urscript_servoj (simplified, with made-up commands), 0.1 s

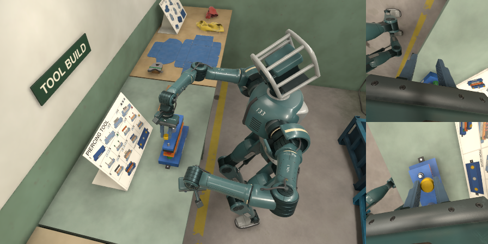R joints 100 11 -88 67 -80 83 -8, 556 16 184, 11 23 -97, 90 -43 0, 28. L joints 121 59 -123 95 -61 78 -67, 469 296 142, -2 -26 -97, 100 -8 0, 42. Torso joints 372. Base. Camera 553 790 1122, -7 -67 -74, -99 12 -2
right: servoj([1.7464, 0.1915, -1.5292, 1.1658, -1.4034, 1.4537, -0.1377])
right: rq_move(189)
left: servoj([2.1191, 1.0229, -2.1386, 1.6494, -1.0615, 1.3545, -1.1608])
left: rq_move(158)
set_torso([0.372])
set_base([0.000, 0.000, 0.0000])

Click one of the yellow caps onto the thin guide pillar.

right: servoj([1.7366, 0.1515, -1.5302, 1.1648, -1.4084, 1.4345, -0.1088])
right: rq_move(255)
left: servoj([2.1190, 1.0221, -2.1385, 1.6494, -1.0612, 1.3543, -1.1600])
